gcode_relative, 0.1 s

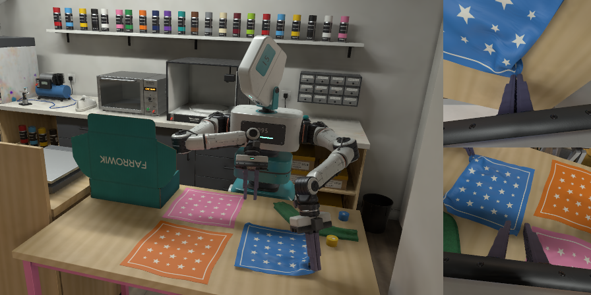R 432 12 120, 60 13 -79, 22 -98 1, 28. L 684 282 35, 30 23 -93, -62 79 0, 2. Base. Camera 1704 224 747, -92 -24 -32, -27 96 4

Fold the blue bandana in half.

T2 G91 G1 X0.6 Y0.2 Z10.2 A-0.2 B0.1 C-2.9 S0.0
